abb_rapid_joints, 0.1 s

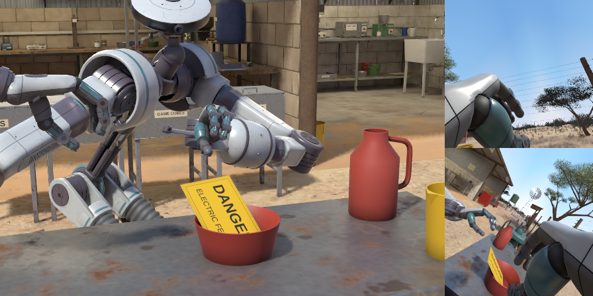R joints 7 65 77 89 129 -100 -51, 413 -704 1075, 33 38 -86, 55 67 50, 36, tips 21 30 153, 30 86 154, 6 87 154. L joints 97 7 -86 127 -33 -68 99, 511 -365 1003, 48 -81 -34, -50 7 -87, 34, tips 21 -31 153, 30 -85 155, 5 -85 154. Torso joints 279. Camera 1186 -1592 1303, -46 86 -22, 89 47 -1
T_ROB_R: MoveAbsJ [7.2,65.1,76.5,89.0,129.0,-100.5,-50.5], vmax, fine, tool0;
T_ROB_R: g_MoveTo 36.2;
T_ROB_R: Set_thumb [21.5,29.6,152.8];
T_ROB_R: Set_index [29.9,85.9,154.3];
T_ROB_R: Set_middle [6.0,86.5,154.4];
T_ROB_L: MoveAbsJ [96.7,6.6,-85.9,127.1,-32.6,-67.7,98.9], vmax, fine, tool0;
T_ROB_L: g_MoveTo 33.9;
T_ROB_L: Set_thumb [21.2,-30.8,153.2];
T_ROB_L: Set_index [29.7,-85.2,154.8];
T_ROB_L: Set_middle [5.2,-84.9,154.3];
Set_torso [279.3];

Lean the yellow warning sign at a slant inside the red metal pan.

T_ROB_R: Set_thumb [21.7,28.9,153.1];
T_ROB_R: Set_middle [6.1,86.6,154.4];
T_ROB_L: MoveAbsJ [97.4,6.5,-85.1,128.6,-31.3,-68.9,97.8], vmax, fine, tool0;
T_ROB_L: g_MoveTo 34.1;
T_ROB_L: Set_thumb [21.3,-31.3,153.3];
T_ROB_L: Set_index [29.7,-85.3,154.7];
T_ROB_L: Set_middle [5.2,-85.1,154.3];
